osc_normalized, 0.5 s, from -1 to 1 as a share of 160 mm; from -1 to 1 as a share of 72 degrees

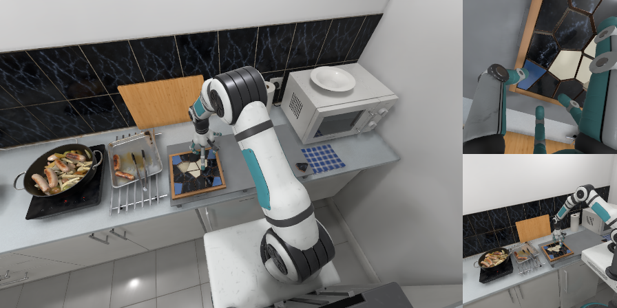R 619 155 116, 0 0 -100, 54 84 0, 71, tips 0 -44 147, 112 -37 129, 26 35 147, -25 35 147, -113 -37 129. Base. Camera 15 171 898, 57 -14 -81, -24 -97 0

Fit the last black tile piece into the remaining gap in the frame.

[-0.299, -0.764, 0.041, 0.002, -0.002, -0.044, 0.10, 0.000, 0.000, 0.000, 0.000, 0.000, 0.000, 0.000, 0.000, 0.000, 0.000, 0.000, 0.000, 0.000, 0.000, 0.000, 0.000, 0.000, 0.000]
